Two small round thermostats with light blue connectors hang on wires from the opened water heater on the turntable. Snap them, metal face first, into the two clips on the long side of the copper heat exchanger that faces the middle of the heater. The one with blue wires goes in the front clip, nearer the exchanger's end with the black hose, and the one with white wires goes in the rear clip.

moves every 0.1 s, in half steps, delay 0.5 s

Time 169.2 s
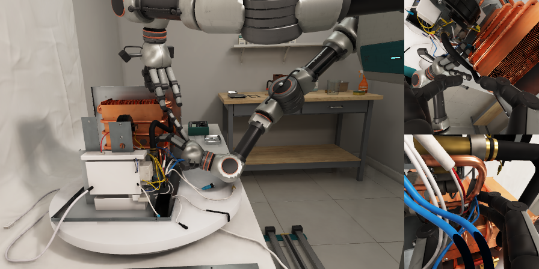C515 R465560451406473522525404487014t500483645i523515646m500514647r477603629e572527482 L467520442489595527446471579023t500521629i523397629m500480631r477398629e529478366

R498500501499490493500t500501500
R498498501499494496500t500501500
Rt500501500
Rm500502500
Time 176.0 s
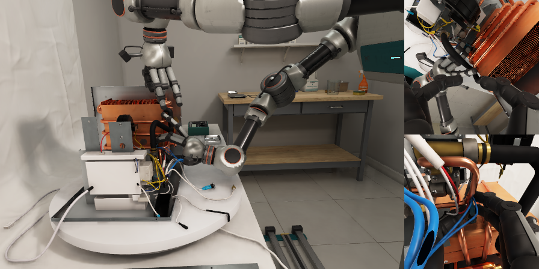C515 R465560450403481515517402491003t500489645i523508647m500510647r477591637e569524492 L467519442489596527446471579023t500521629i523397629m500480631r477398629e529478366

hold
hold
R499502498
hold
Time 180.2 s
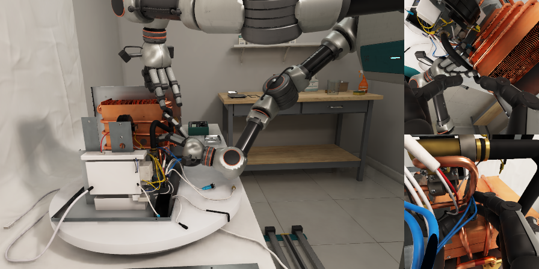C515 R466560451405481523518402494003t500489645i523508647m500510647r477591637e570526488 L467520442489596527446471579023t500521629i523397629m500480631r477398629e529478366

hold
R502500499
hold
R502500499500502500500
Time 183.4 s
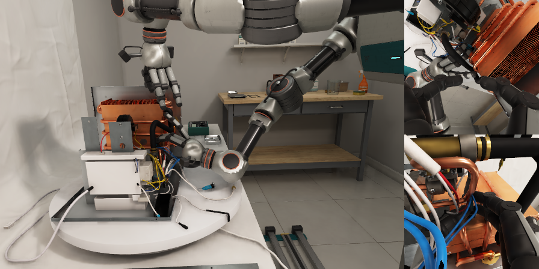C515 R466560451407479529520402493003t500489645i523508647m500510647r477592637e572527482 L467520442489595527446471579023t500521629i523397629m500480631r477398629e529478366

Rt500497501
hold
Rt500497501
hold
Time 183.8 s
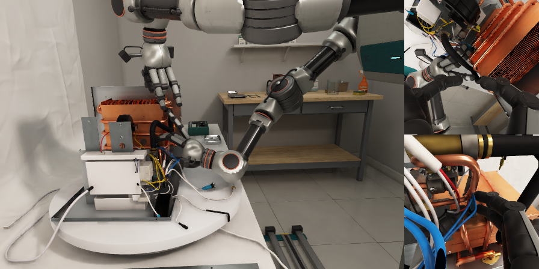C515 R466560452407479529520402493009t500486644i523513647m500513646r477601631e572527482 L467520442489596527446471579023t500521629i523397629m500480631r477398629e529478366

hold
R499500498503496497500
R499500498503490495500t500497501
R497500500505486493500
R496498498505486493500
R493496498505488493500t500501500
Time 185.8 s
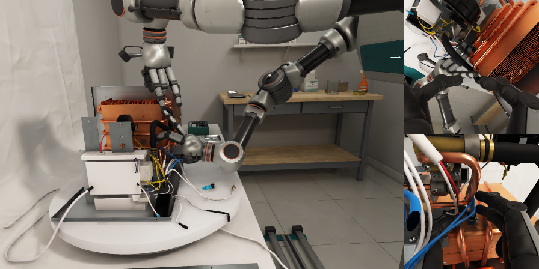C515 R464560451402486514512401490010t500485645i523514647m500513646r477603629e567522495 L467520442489596527446471579023t500521629i523397629m500480631r477398629e529478366

Rr500494505
Ri500497499r500494505
hold
R500500500r500496503
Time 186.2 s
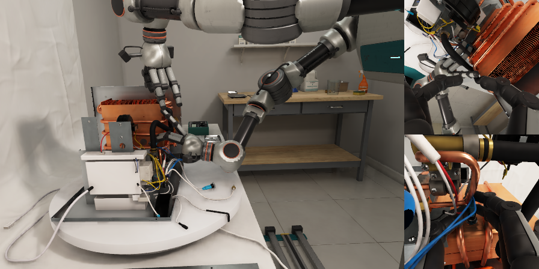C515 R464559451402487514512401490004t500487646i523508647m500509648r477603629e567522496 L467520442489596527446471579023t500521629i523397629m500480631r477398629e529478366

hold
Rr500496503
hold
hold
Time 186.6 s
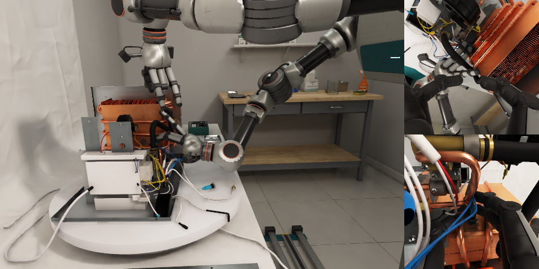C515 R464560451402487514512401490003t500489646i523508647m500510647r477597634e567522496 L467520442489596527446471579023t500521629i523397629m500480631r477398629e529478366

R500500500502502499500
R500500500500504497500
R502500499499504498500
R502500499499504498500
hold
R502500499500502500500
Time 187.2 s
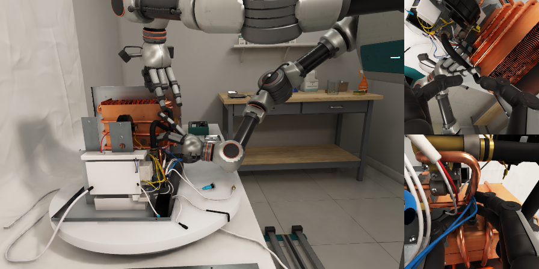C515 R464560451402487514512401490003t500489646i523509647m500510647r477592637e567522496 L467520442489596527446471579023t500521629i523397629m500480631r477398629e529478366

hold
R500500500
hold
hold
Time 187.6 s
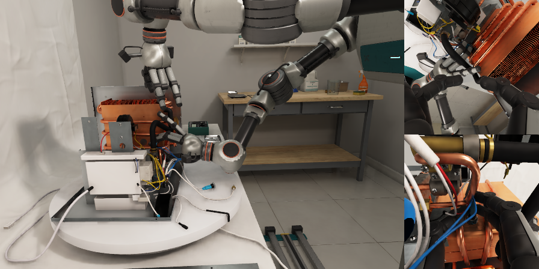C515 R464560451402489517510401490003t500489646i523509647m500510647r477592637e567522495 L467520442489596527446471579023t500521629i523397629m500480631r477398629e529478366

R500500503
hold
R500500506503502500500
hold
R500500506
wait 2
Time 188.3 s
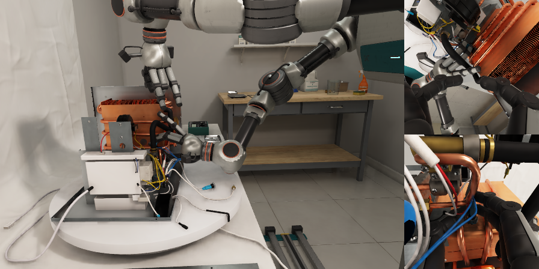C515 R464560451402489518510401490003t500489646i523508647m500510647r477592637e567522494 L467520442489596527446471579023t500521629i523397629m500480631r477398629e529478366

R500500503
hold
R500500500500498500500
hold
R502500499500496503500
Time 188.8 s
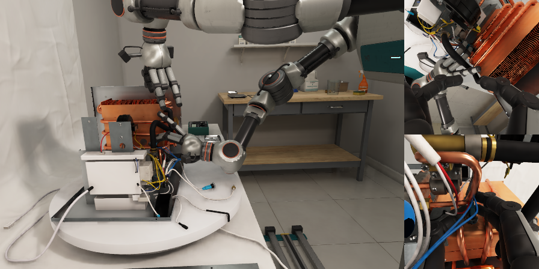C515 R464560451402488518510401489003t500489646i523509647m500510647r477592637e567522494 L467520442489595527446471579023t500521629i523397629m500480631r477398629e529478366

R502502499501496504500
R502502499501496504500
R503502500500498506500
R503502500
hold
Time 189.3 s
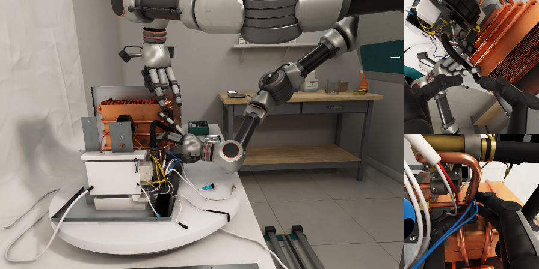C515 R464560451402488517510401490003t500489646i523509647m500510647r477592637e567522494 L467520442489596527446471579023t500521629i523397629m500480631r477398629e529478366

hold
R500500500500500497500
R498498501502502496500
R500498503500504497500
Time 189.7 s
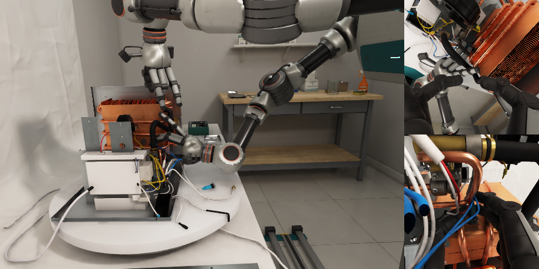C515 R464560451402484515514402490003t500489646i523509647m500510648r477592637e568523494 L467520442489596527446471579023t500521629i523397629m500480631r477398629e529478366

R498498504500506497500
R500500506
R501500507500504500500
R499500508498504501500
R499500508500504500500
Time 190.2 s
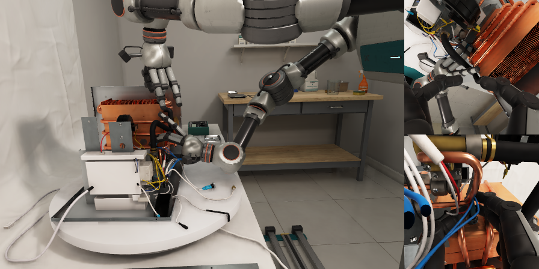C515 R464560451402486516513401489003t500489646i523509647m500510648r477592637e568523494 L467520442489596527446471579023t500521629i523397629m500480631r477398629e529478366

R499500511500504500500
R501500513500504500500
hold
R499500511
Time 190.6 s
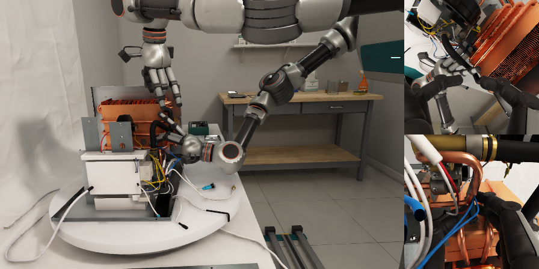C515 R464560451403487519511401489003t500489646i523509647m500510647r477592637e568523493 L467520441489595527446471579023t500521629i523397629m500480631r477398629e529478366

hold
hold
R499500511
R499500514498504501500
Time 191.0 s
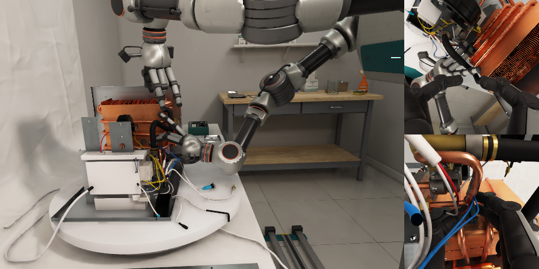C515 R464560451403487520511401489003t500489646i523509647m500510647r477592637e568523493 L467520441489595527446471579023t500521629i523397629m500480631r477398629e529478366

hold
R499498517501504502500
R497498518501504502500
hold
R497498518
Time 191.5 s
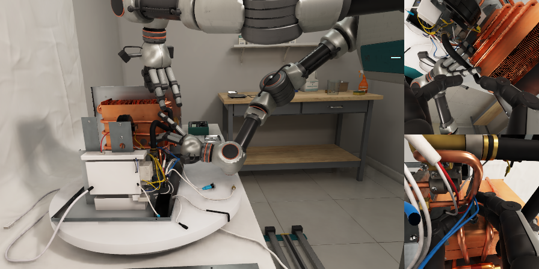C515 R464560452403487521511401489003t500489646i523509647m500510647r477592637e568523493 L467520441489595527446471579023t500521629i523397629m500480631r477398629e529478366

hold
R497498518
hold
hold
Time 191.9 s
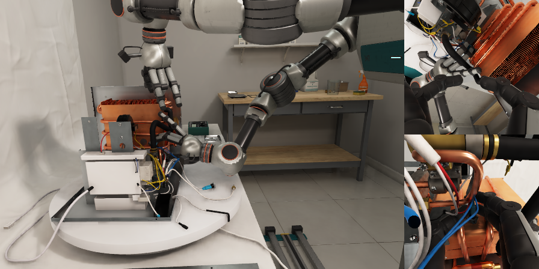C515 R464560452403487522511401489003t500489646i523509647m500510647r477592637e568524492 L467520441489595528446471579023t500521629i523397629m500480631r477398629e529478366

R498498515
R498498513
R499498511
R499498508500500500500
R500498506
R498498504
R498498501503498500500
R500498500503496500500
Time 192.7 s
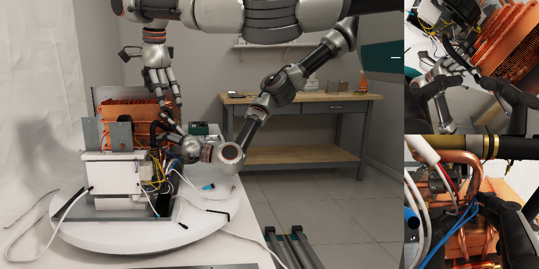C515 R464560452403487523511401490003t500489646i523509647m500510647r477592637e569524491 L467520441489595528446471579023t500521629i523397629m500480631r477398629e529478366

R500498500502494499500
R500500497502494499500
hold
hold
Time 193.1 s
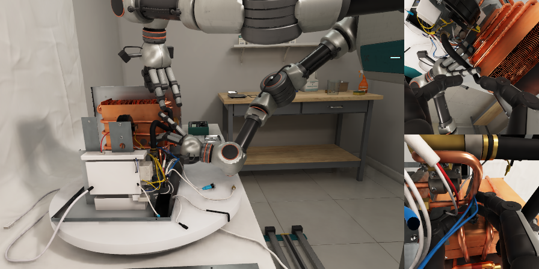C515 R464560452403487522511401490003t500489646i523509647m500510647r477592637e569524491 L467520442489595527446471579023t500521629i523397629m500480631r477398629e529478366

hold
R500498497500498500500
hold
Rt500502498i500498498m500497498r500502498
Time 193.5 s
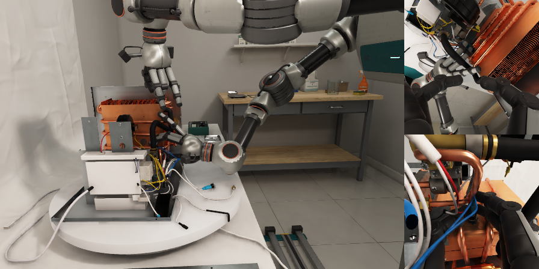C515 R464560452403488519510401489003t500489646i523510647m500510647r477592637e568523494 L467520442489596527446471579023t500521629i523397629m500480631r477398629e529478366

Rt500498499i500502499m500501499r500507495
Rt500495499i500504499m500504499r500510492
R502500499i500504500
Rt500496500m500504500
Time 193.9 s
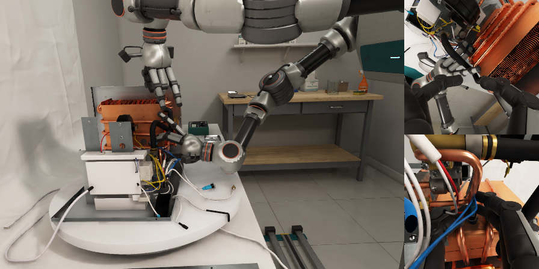C515 R464560452402488518510401489003t500489646i523510647m500510647r477592637e568523494 L467520442489596527446471579023t500521629i523397629m500480631r477398629e529478366

Rt500498500r500503497
R503500500500496503500m500503500
R506500498501492507500m500503500
R507500496501494510500
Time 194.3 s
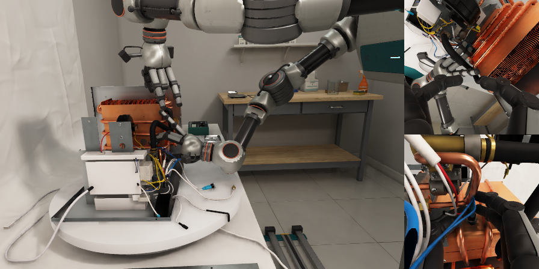C515 R464560451402487518511401489007t500486645i523512646m500512646r477600631e568523494 L467520442489596527446471579023t500521629i523397629m500480631r477398629e529478366

R507502496502500511500
R509498498502502509500m500499500
R509494498502504506500
R510494499500504503500
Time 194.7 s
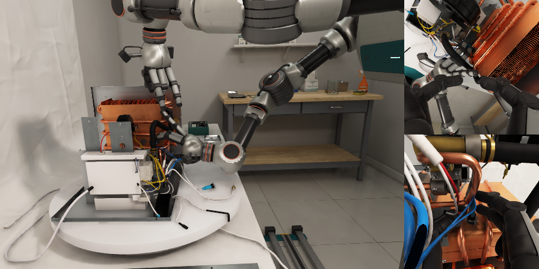C515 R464560451402486516513401489012t500484645i523514647m500514646r477601631e568523494 L467520442489596527446471579023t500521629i523397629m500480631r477398629e529478366

R511494498496502501500
R511494498492502499500
R513494497490504498500
R519494494490506495500e495496510
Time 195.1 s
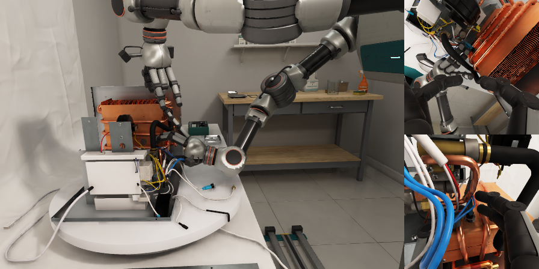C515 R466559450403479515520403488014t500484645i523514647m500516646r477601631e569524492 L467520442489596527446471579023t500521629i523397629m500480631r477398629e529478366

R524494495490506495500m500501501e496496514
R530492498492506494500e499498520
R536492498495506491500e501500523
R543492497496506490500e502500527
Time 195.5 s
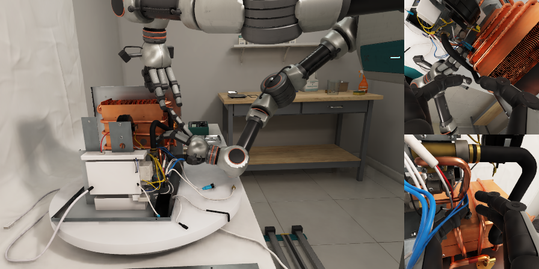C515 R469558450404479518520402491012t500484645i523514647m500514646r477601631e569525493 L467520442489596527446471579023t500521629i523397629m500480631r477398629e529478366

R551494501498506489500e503502531
R556490504497504484500
R562488507494504478500
R563488511490504474500
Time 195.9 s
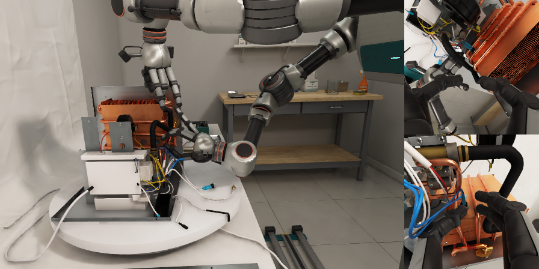C515 R475557449404485523514401497013t500484645i523514647m500514647r477601631e569524497 L467520442489595527446471579023t500521629i523397629m500480631r477398629e529478366

R560488511487504469500e510500545
R548490509485508468500e506500529
R534494505484510472500e508506512
R525498502481514475500e509510498
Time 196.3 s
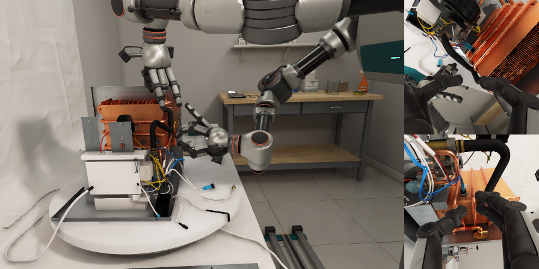C515 R486555449404498526502400499013t500484645i523514647m500514647r477601631e569524505 L467520442489595527446471579023t500521629i523397629m500480631r477398629e529478366

R520498501479518476500
R517496501479520479500
R517498501479520479500
R514498501477518477500
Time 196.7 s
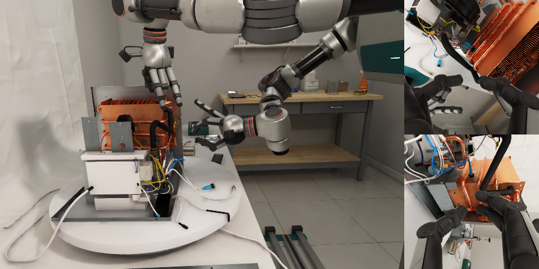C515 R498553452407523529479403510013t500484645i523514647m500514647r477601631e572524514 L467520442489596527446471579023t500521629i523397629m500480631r477398629e529478366

R513498499479518476500
R513496499480520477500e500506482
R513496499479520479500
R511498501477518477500
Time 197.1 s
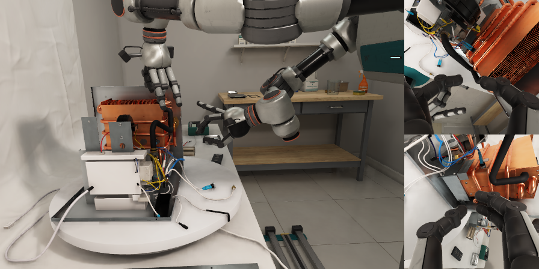C515 R503553452417544535465411529013t500484645i523514647m500514647r477601631e573527513 L467520442489595527446471579023t500521629i523397629m500480631r477398629e529478366

R510500502477518477500
R508498503479518479500
R508498503480518477500
R507498502479518476500
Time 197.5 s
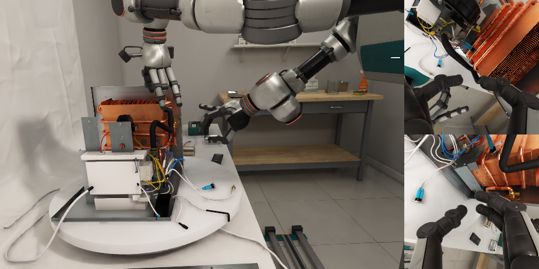C515 R506553452432563537456424549013t500484645i523514647m500514647r477601631e575529510 L467520442489596527446471579023t500521629i523397629m500480631r477398629e529478366

R506500500477518477500e487488498
R506500500479518479500e476470515
R504498505477518477500e478470517
R503500503477518477500e484480512
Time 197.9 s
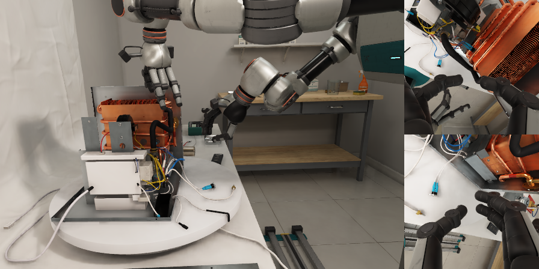C515 R509553453449579533453442566013t500484645i523514647m500514647r477601631e576532506 L467520442489596527446471579023t500521629i523397629m500480631r477398629e529478366

R503500503477520477500e490488506
R500502503477518477500e491488508
R500502503477518477500e488480516
R500502503477518477500e484472524
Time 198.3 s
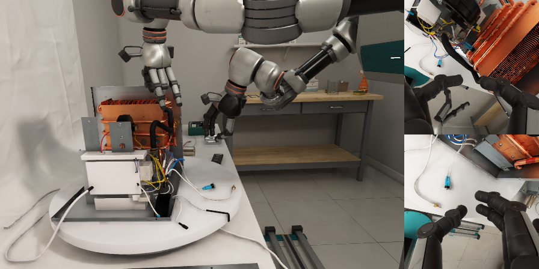C515 R511553453468591525455462581013t500484645i523514647m500514647r477601631e574529505 L467520442489595527446471579023t500521629i523397629m500480631r477398629e529478366

R500502503479516479500e485472526
R498500504488510486500
hold
hold
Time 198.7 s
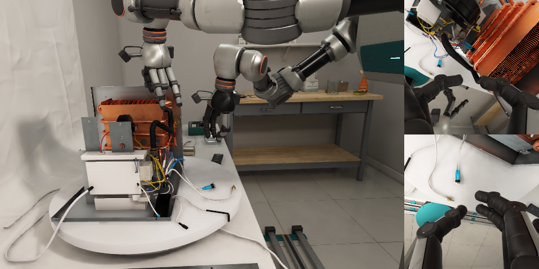C515 R511554453487599511462485591013t500484645i523514647m500514647r477601631e571526507 L467520442489595527446471579023t500521629i523397629m500480631r477398629e529478366

hold
Ri500501500
Rt500492503i500513503m500509502
Rt500476506i500543504m500528505
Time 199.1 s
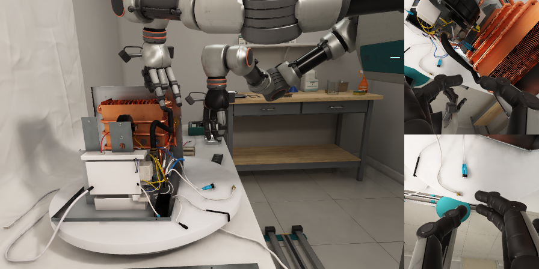C515 R512554454500600501471500596013t500484645i523514647m500514647r477601631e569521512 L467520442489596527446471579023t500521629i523397629m500480631r477398629e529478366

Rt500452504i500569494m500547503
Rt500451499i500572482m500550497
Rt500459494i500549479m500536494
Ri500524485
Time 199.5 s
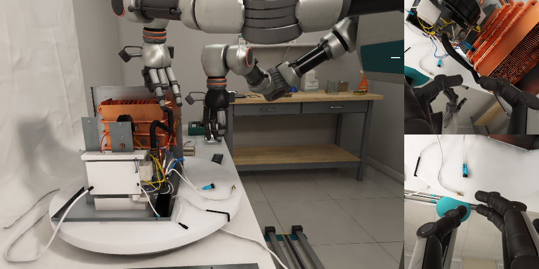C515 R512554453500600501471500596013t500484645i523515647m500514647r477601631e569521512 L467520442489596527446471579023t500521629i523397629m500480631r477398629e529478366

Rt500488496i500508493
Ri500507494
R500500503497500500500t500501499m500497500r500502498e501498513 Lt500502500m500499500
R504500520484500500500t500507499m500491500e512498548
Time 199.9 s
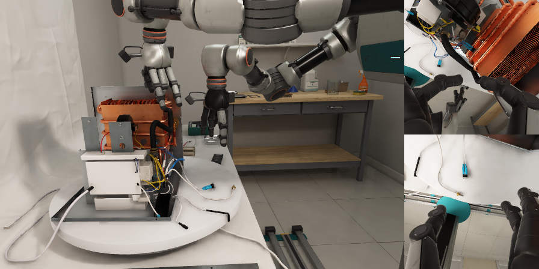C515 R512554453500600501471500596103t500441650i523586642m500562650r477601631e569521512 L467520442489596527446471579023t500521629i523397629m500480631r477398629e529478366

R510496542472498501500t500511499m500488500e527500583
R512494550466498500500t500511500m500488500e535498595
R512494548464498502500t500509500m500489500e539496591
R511494543464498502500t500507500m500488500e546504577
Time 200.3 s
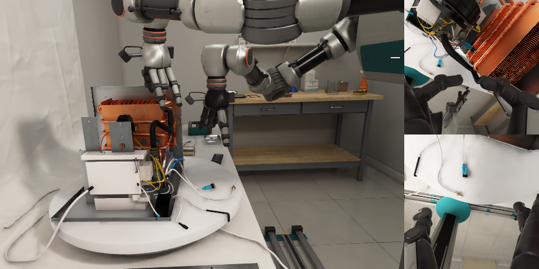C515 R512554453500600501471500596126t500426645i523598633m500574646r477601631e569521512 L467520442489596527446471579023t500521629i523397629m500480631r477398629e529478366

R510494539464498502500t500506500m500488500e551514562 L503500495499500498500
R506494534464498502500t500506500m500488500 L521502482493508498500
R503494531466498500500t500507500m500488500 L542504469486516496500
R503494524466498500500t500508500m500488500 L553506470480520496500
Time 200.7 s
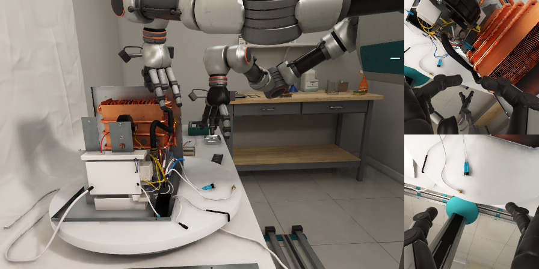C515 R514553461499598480470519593106t500437645i523603629m500560647r477600632e573521526 L467520442489595527446471579026t500523629i523397629m500479631r477398629e529478366

R501494520464498502500t500509500m500488500 L558510479479522494500
R500494518464498502500t500509500m500488500 L562516492482518494500
R499494520466498500500t500509500m500488500 L565524502485516495500
R498492515467498502500t500509500m500488500 L566532509488514495500
